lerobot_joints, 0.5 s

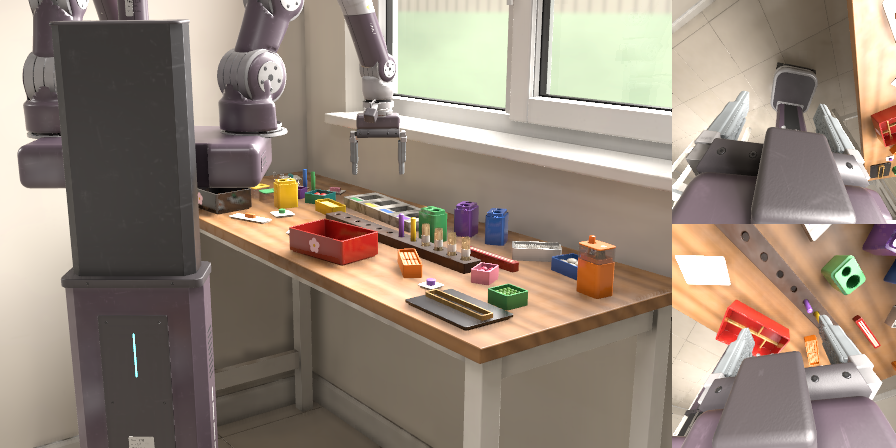R joints 43 23 28 103 0 26 -43, 323 -433 996, 0 0 -100, 0 -100 0, 94. L joints -7 13 17 116 0 34 7, 386 149 1070, 0 0 -100, 0 -100 0, 94. Torso joints 804. Base. Camera -1631 -413 1371, 97 4 -25, 4 -100 -1
{"right_j1.pos": 43.0, "right_j2.pos": 22.5, "right_j3.pos": 28.3, "right_j4.pos": 102.8, "right_j5.pos": 0.0, "right_j6.pos": 26.3, "right_j7.pos": -43.0, "right_grip.pos": 100, "left_j1.pos": -6.9, "left_j2.pos": 13.5, "left_j3.pos": 17.4, "left_j4.pos": 115.5, "left_j5.pos": 0.0, "left_j6.pos": 33.6, "left_j7.pos": 6.8, "left_grip.pos": 100, "t1.pos": 804.2, "forward.pos": 0.0, "left.pos": 0.0, "turn_left.pos": 0.0}

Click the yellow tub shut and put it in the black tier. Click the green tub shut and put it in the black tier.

{"right_j1.pos": 42.6, "right_j2.pos": 22.6, "right_j3.pos": 28.3, "right_j4.pos": 102.7, "right_j5.pos": -0.3, "right_j6.pos": 26.4, "right_j7.pos": -42.4, "right_grip.pos": 100, "left_j1.pos": -6.5, "left_j2.pos": 13.8, "left_j3.pos": 17.3, "left_j4.pos": 115.1, "left_j5.pos": 0.2, "left_j6.pos": 33.8, "left_j7.pos": 6.4, "left_grip.pos": 100, "t1.pos": 804.2, "forward.pos": 11.7, "left.pos": 8.8, "turn_left.pos": -1.7}
